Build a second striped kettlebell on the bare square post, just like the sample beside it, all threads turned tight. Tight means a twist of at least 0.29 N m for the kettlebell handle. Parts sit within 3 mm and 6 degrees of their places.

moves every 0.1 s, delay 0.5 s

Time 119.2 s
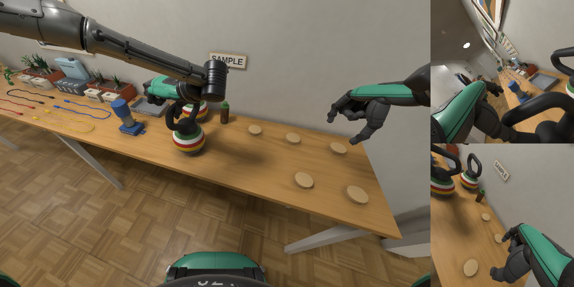C549 R580562316500600500483500599041t515508624i515585625m506544574r490540566l479540560e630538224 L460568350459588523577547457088t516506624i523402625m506404626r490460566l479461559e431502291 E500541

L551500500501502500500t501512498i500498498m500494499r500500502l500500502
L546500477501503500500t501518498m500493500r500500502l500500502
L530501460t501518498r500500502e510489496
L507501451500502500500i500499500r500500501l500500501e491480492
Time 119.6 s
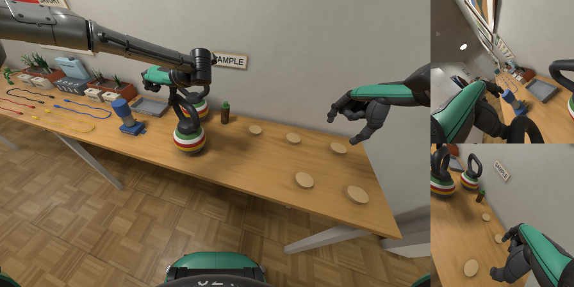C549 R580562316500600500483500599041t515508624i515585625m506544574r490540566l479540560e631538224 L461568369459588523576547455069t514491626i523406627m506410626r490460564l479461557e439508295 E500541

L484500454t500501500l500500501e473481491
L463500467t500497501e460484489
L452500486499501500500t497496501e457488488
L451500509t497496501e462494489
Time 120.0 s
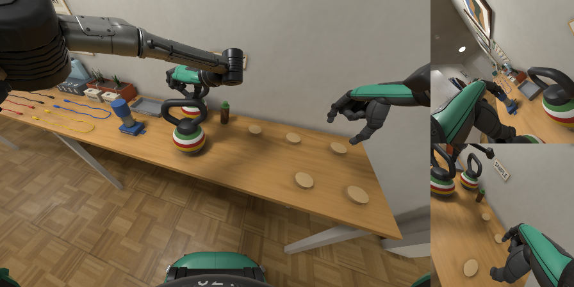C549 R580563316500600500483500599041t515508624i515585625m506544574r490540566l479540560e631538224 L478568362460588525575547453084t515504624i524404625m506405625r490460565l479461558e449509296 E500541

L461500529499501500500t497496500
L480500544499502500500t497496500
L503499549500502500500t498496500
L526499544501502500500
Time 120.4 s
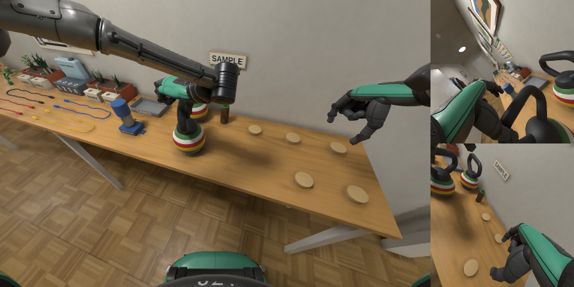C549 R580562316500600500483500599041t515508624i515585625m506544574r490540566l479540560e631538224 L466568348460588527573548452086t517505624i524404625m506404625r490460566l479461559e434501291 E500541

L542499528501502500500t503498500
L551500505501502500500t505500500
L548500483501502500500t504502500
L534500463501502500500t502503500e513493498
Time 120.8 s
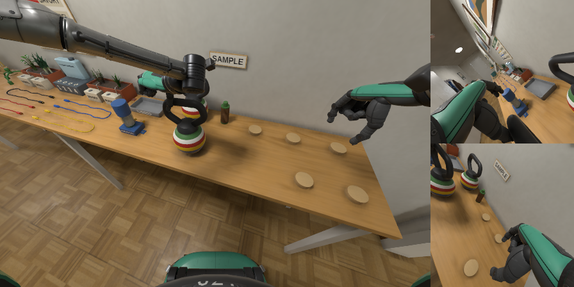C549 R580562316500600500483500599041t515508624i515585625m506544574r490540566l479540560e631538224 L457568365461588526573547449082t511501624i524404625m506404625r490460566l479461559e431505292 E500541

L513500452t500503500e495486494
L488501452500501500500e479480490
L467501463499502500500t498502500e465482488
L453500482e457486486
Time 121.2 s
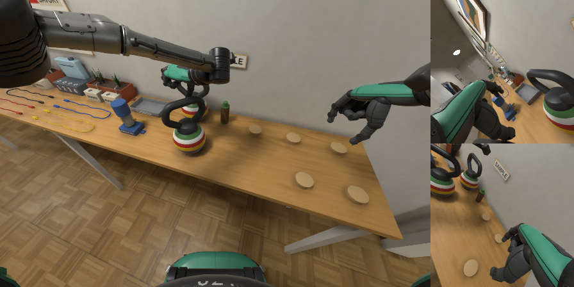C549 R580562315500600500483500599041t515508624i515585625m506544574r490540566l479540560e631538224 L476568368462588527571547448080t515499624i524404625m506404625r490460566l479461559e445509296 E500541

L451500503499501500500
L458500526499501500500t497500500
L474500542499501500500t497499500
L497500549500502500500
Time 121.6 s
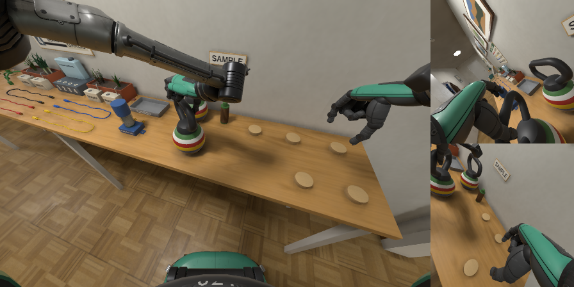C549 R580562316500600500483500599041t515508624i515585625m506544574r490540566l479540560e631538224 L473568350462588530569548446083t517502624i524404625m506404625r490460566l479461559e438502292 E500541

L520499545t500497500
L540499532501502500500t503497500
L551499512501502500500t504498500e535519514
L551500487501502500500t505501500e527512508
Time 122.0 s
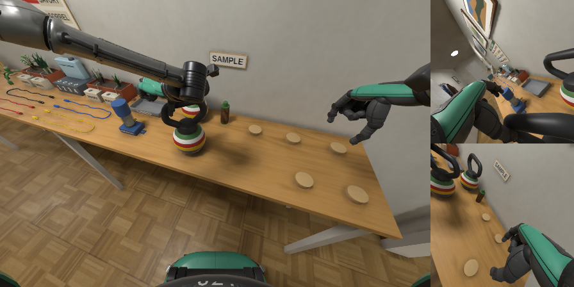C549 R580562316500600500483500599041t515508624i515585625m506544574r490540566l479540560e631538224 L456569359463588529569547445086t514505624i524404626m506404625r490460566l479461559e426502290 E500541

L538501467501502500500e515499501
L517500453t501501500e500487495
L493499451500501500500t499501500e483482491
L471501459499501500500e466486489
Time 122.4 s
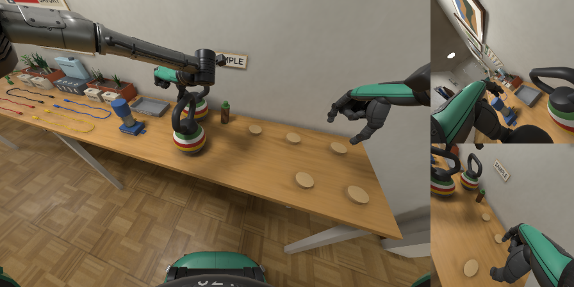C549 R580562316500600500483500599041t515508624i515585625m506544574r490540566l479540560e631538224 L470569372464588530567547443081t513500624i524404625m506404625r490460566l479461559e439510296 E500541

L456501476499501500500t497502500e456489486
L450501499499501500500e456494485
L456500521499502500500t497500500e464503489
L471500539
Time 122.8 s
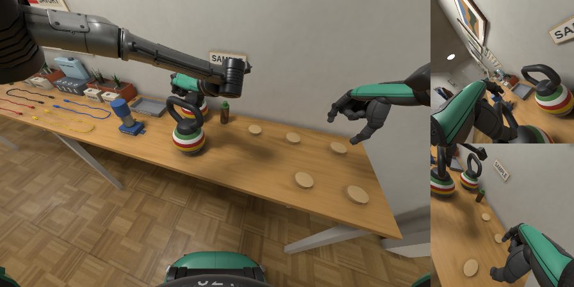C549 R580562316500600500483500599041t515508624i515585625m506544574r490540566l479540560e630538224 L478568355465588532566548441082t517501624i524404625m506404625r490460566l479461559e439506294 E500541

L491499548500501500500
L516499547500502500500t499497501
L536499536t501497501
L549499516501502500500t503498501e543508514
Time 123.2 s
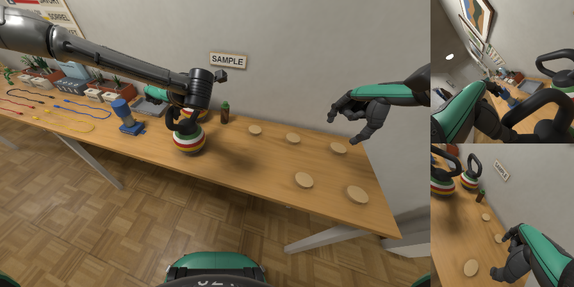C549 R580562316500600500483500599041t515508624i515585625m506544574r490540566l479540560e631538224 L460569353466588533564547439085t516504624i524404625m506404625r490460566l479461559e422504289 E500541

L551500493501502500500t504499500e536501507
L542500470501502500500t504501500e523496502
L523500456501502500500t502501500e504491497
L497500452500502500500t500502499e486485492
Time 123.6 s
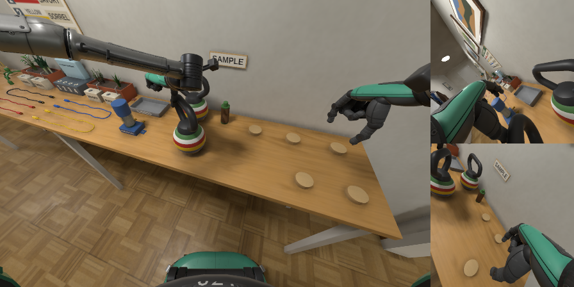C549 R580562316500600500483500599041t515508624i515585625m506544574r490540566l479540560e631538224 L464569372466589532563546438083t511502625i524404626m506404625r490460566l479461559e430509294 E500541

L483501459e479485490
L487500478t498502499
Lt499501500
hold
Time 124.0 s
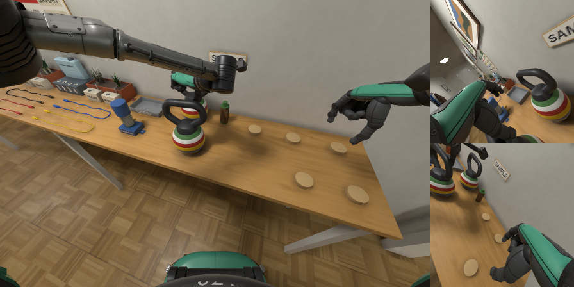C549 R580562315500600500483500599041t515508624i515585625m506544574r490540566l479540560e630538224 L480569362467588534561547437082t516501625i524404626m506404625r490460566l479461559e439508295 E500541

hold
hold
L499500499
L498501500
